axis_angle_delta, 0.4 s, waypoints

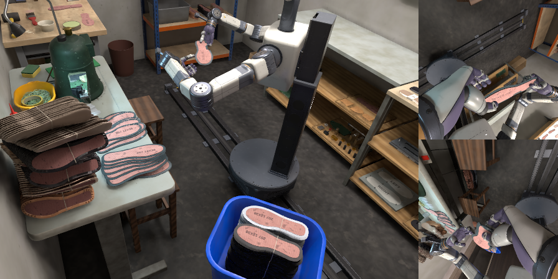R 530 -57 914, -21 98 1, 13 4 -99, 0, tips 15 38 124, 20 54 125, 5 51 125, -13 47 121, -28 49 110. L 478 141 899, -30 -95 8, -16 14 98, 47, tips 15 -16 124, 21 -78 125, 4 -78 125, -13 -78 122, -27 -80 109. Base. Camera -250 1540 1706, 30 -70 -65, -90 -44 6

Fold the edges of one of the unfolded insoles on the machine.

right position: -2.3 0.6 0.1; rotation: 0.01 -0.01 1.00 12.1; gripper: 0.0; thumb: -0.1 1.4 -0.5; index: 0.0 -0.6 -0.2; middle: -0.1 -0.3 -0.1; ring: 0.0 -0.1 -0.1; little: 0.0 0.0 0.0
left position: -1.1 -2.2 0.1; rotation: 0.18 -0.30 -0.94 7.1; gripper: 4.7; thumb: 0.0 0.0 0.0; index: 0.0 0.0 0.0; middle: 0.0 0.0 0.0; ring: 0.0 0.0 0.0; little: 0.0 0.0 0.0
